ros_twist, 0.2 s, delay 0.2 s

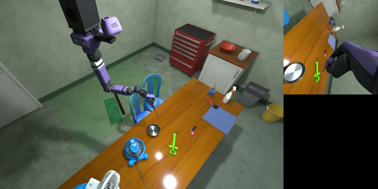R 494 111 1143, 41 -29 -86, 56 83 0, 3, tips 10 29 121, 17 60 122, 7 33 70, -8 29 64, -17 31 57. Base. Camera 801 -651 2238, -32 57 -76, 88 48 0

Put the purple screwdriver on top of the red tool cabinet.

twist: {linear: {x: 0.000, y: 0.000, z: 0.000}, angular: {x: 0.00, y: 0.00, z: 0.00}}
gripper: {position: 0.000}
thumb: {thumb_x: 0.000, thumb_y: 0.000, thumb_z: 0.000}
index: {index_x: 0.000, index_y: 0.000, index_z: 0.000}
middle: {middle_x: 0.000, middle_y: 0.000, middle_z: 0.000}
ring: {ring_x: 0.000, ring_y: 0.000, ring_z: 0.000}
little: {little_x: 0.000, little_y: 0.000, little_z: 0.000}
cmd_vel: {linear: {x: 0.114, y: 0.297}, angular: {z: 0.29}}
